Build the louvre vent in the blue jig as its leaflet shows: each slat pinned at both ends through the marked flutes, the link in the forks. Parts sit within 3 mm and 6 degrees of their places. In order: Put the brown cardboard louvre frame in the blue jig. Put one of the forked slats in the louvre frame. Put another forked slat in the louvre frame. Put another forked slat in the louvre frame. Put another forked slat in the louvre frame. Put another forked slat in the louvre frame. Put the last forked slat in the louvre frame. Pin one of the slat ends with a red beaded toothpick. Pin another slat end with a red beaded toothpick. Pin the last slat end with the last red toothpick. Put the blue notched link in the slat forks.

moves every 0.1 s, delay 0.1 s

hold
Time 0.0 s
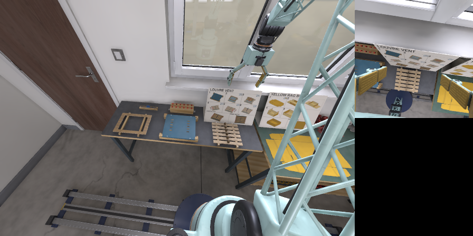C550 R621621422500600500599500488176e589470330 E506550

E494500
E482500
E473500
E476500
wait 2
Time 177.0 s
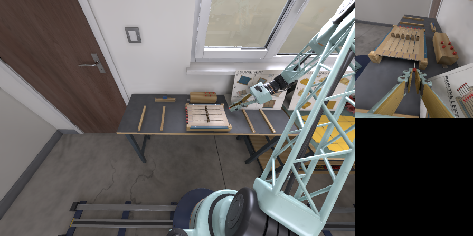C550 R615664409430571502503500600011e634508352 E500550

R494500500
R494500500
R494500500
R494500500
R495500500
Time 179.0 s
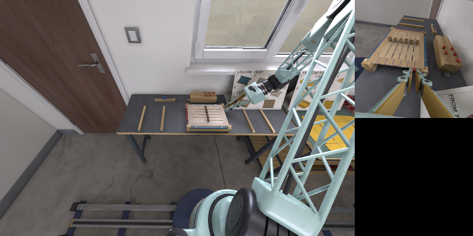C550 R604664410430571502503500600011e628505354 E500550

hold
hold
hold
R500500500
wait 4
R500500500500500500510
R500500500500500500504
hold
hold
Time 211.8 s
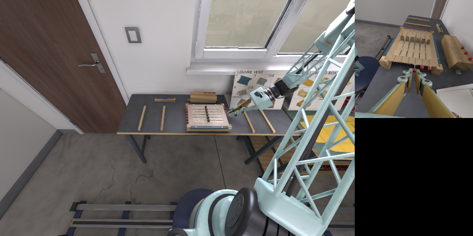C550 R609664396430571502503500600011e633501347 E500550

R506501501
hold
R502500501500500499500
hold
hold
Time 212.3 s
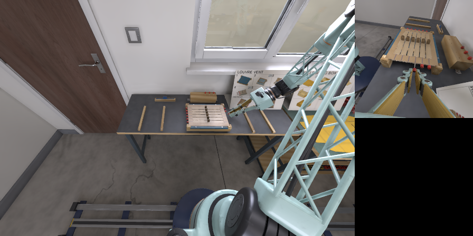C550 R610665396429571501502500600011e635503348 E500550

R500500500
R497500500
R495500500
R494500500
R492500500
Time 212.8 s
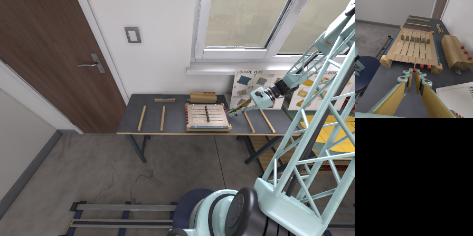C550 R609664396430571501502500600011e634502348 E500550

R492501500
R492501500
R492500500
R493501500
R502501500
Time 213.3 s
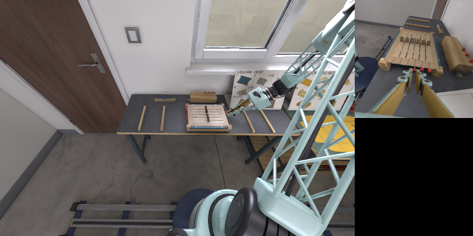C550 R606664396430571501502500600011e632501348 E500550

hold
hold
hold
hold
hold
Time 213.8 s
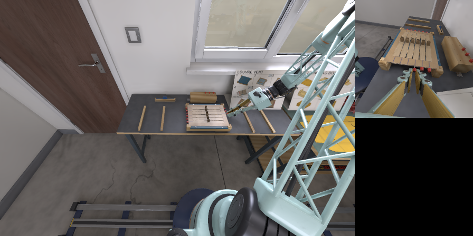C550 R607665396429571501502500600011e633502348 E500550

R499500500
R497500500
R495500500
R494501500
R494501500
R500500500
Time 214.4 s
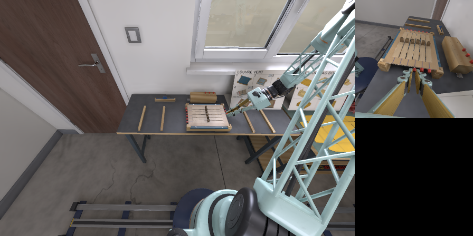C550 R605665396429571501502500600011e632501348 E500550

hold
hold
hold
hold
hold
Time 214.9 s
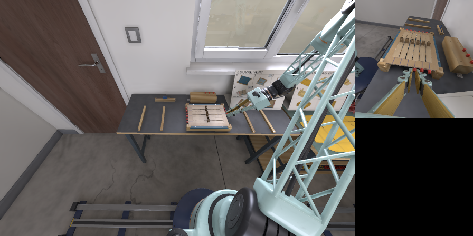C550 R605665396430571501502500600011e632502348 E500550

hold
R498500500
R496501500
R495501500
hold
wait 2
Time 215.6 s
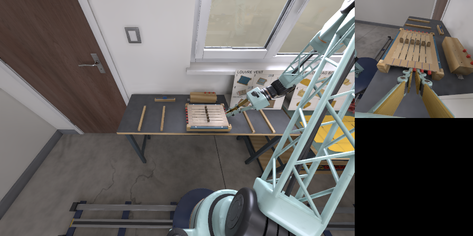C550 R604665396430571501502500600011e631501349 E500550

R499500500500500500510
R499500500500500500504
hold
R500501501
hold
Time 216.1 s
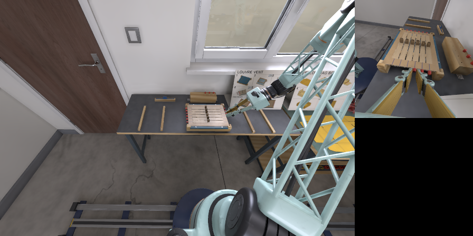C550 R604664396430571501502500600017e631501349 E500550

hold
hold
hold
R503496500
R507489500
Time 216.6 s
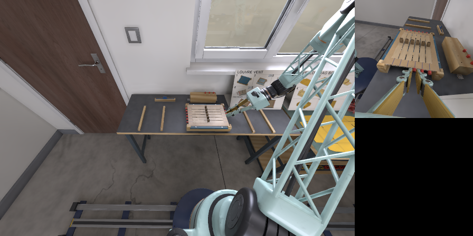C550 R604665396429571501502500600014e631501349 E500550

R507477500
R503468502500499499509
R499470506500498495500
R496479511501496491500
R492489516501494486500
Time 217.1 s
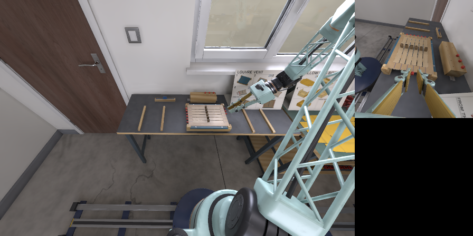C550 R606652398433574500500500600024e627493344 E500550

R490495522502492481500
R488498528502490475500
R487496532503489471500
R486495535505488469500
R486495535507488469500
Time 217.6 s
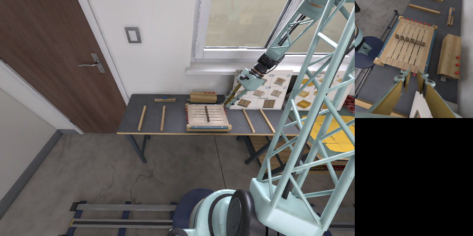C550 R601650411466594495484500599024e603482345 E500550

R487496534508489471500
R487496531508490474500
R489495528508491477500
R489496526509491479500
R490497524509492481500
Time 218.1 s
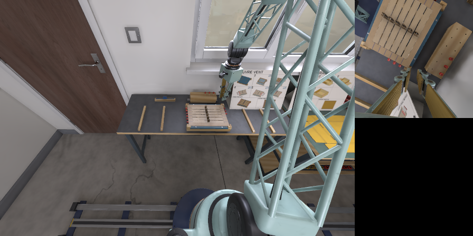C550 R595647427509600503466500594024e576476346 E500550

R490498522509492483500
R491497521509492484500
R492497519508493485500
R492498519509493486500
R493498519509493486500
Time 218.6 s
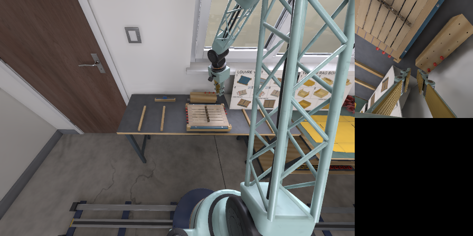C550 R591646438534592519453499588024e561475348 E500550

R492498518509492486500
R492498520509492486500
R492498520509493486500
R492501519509493487500
R493507515508494489500
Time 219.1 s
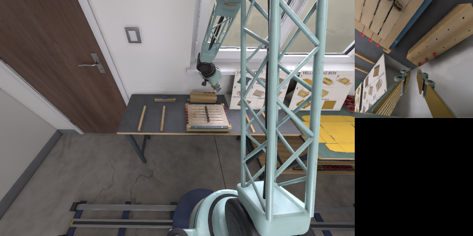C550 R587644448550578536442500582024e550479352 E500550

R495511510506496492500
R498512505
R499509502501499498500
R500505500
hold
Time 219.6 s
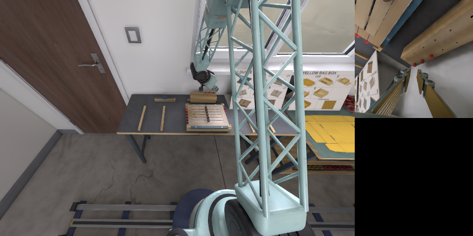C550 R585649452556571543438501579024e544486358 E500550

hold
hold
hold
R500505500
R500511500
R500513500
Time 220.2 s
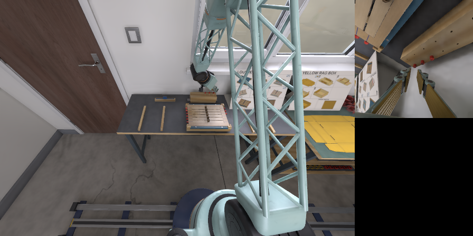C550 R585651451556571543438500579024e544486359 E500550

R500510500
R500505500
hold
hold
R500500500500500500476
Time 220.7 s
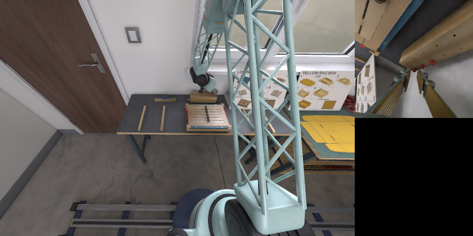C550 R585654452556571543438501579024e544489362 E500550

hold
hold
hold
hold
hold
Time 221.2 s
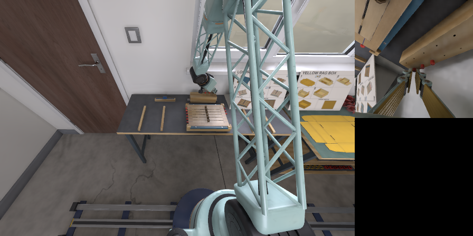C550 R585654451556571543438501579011e544489362 E500550

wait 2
R500491500
R500481500
R499466499
R500458500
R503461497498502502500
R507474494496504505500
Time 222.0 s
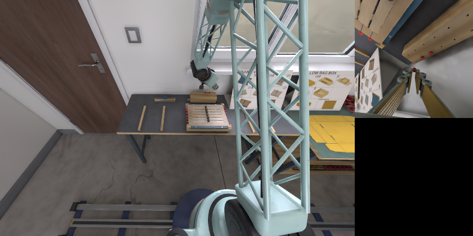C550 R585642451556571544438500578011e545481354 E500550

R511488489494506508500
R514495485492507511500
R516500483491508513500
R516503483491508514500
R517504482491509515500
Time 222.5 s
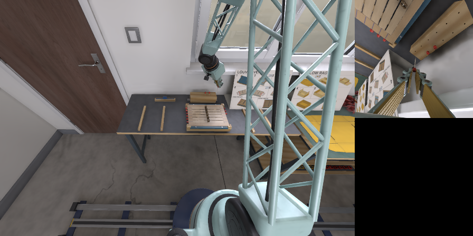C550 R591635445548582531446500584011e553473345 E500550

R517505482491509515500
R518506480491508516500
R518507478491508516500
R520508475491509518500
R521509473491510520500
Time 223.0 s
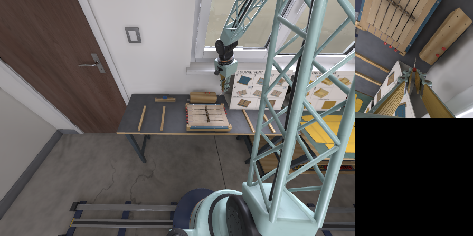C550 R599637435528595513459500591011e567471343 E500550

R523511469491510522500
R524514466491511524500
R524516464492511526500
R523517462493511527500
R522517461494510528500
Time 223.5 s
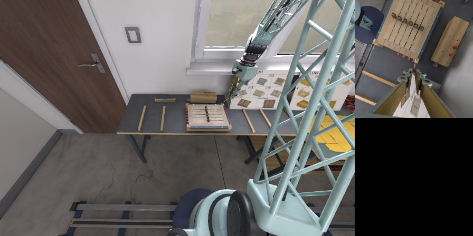C550 R610643419492600497477501597011e590475342 E500550

R520518461496510527500
R519518462497510527500
R515517464497509525500
R513517468498508522500
R509516472498506518500
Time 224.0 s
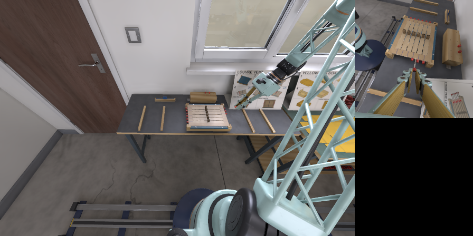C550 R619651400449586498494498600011e621486340 E500550

R506517476498505515500
R501521483498504511500
R499524490498502507500
R498520495
R498513499
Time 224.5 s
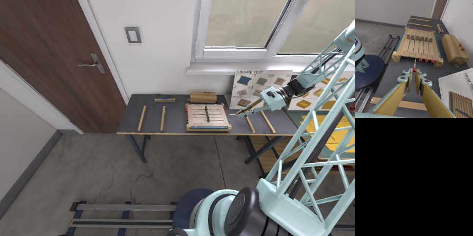C550 R621661389430571502503500600011e640500340 E500550

R499506499
hold
R500500500
hold
hold
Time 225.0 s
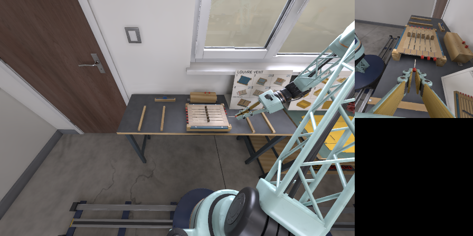C550 R621664389430571502503501600011e641503342 E500550

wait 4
R499500500
R497500500
R495500500500499500500
R494500500
R494500500
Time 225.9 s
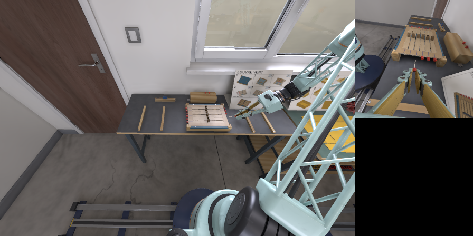C550 R620664389430571501502501600011e641502342 E500550

R494500500
R494500501
R494500500
R494500500
R494500500
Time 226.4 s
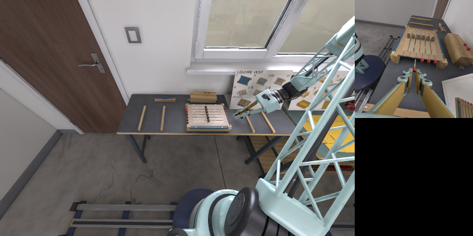C550 R617664389430571501502501600011e639502343 E500550

R494501500
R494501500
R494500500
R494500500
R494500500
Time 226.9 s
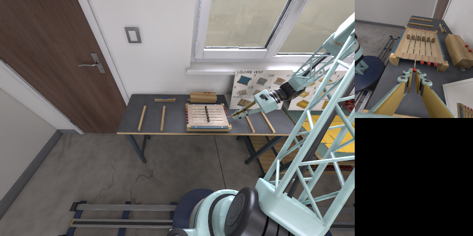C550 R613664389430571501502501600011e637501344 E500550

R494500500
R494499500
R494499500
R494500500
R494500500
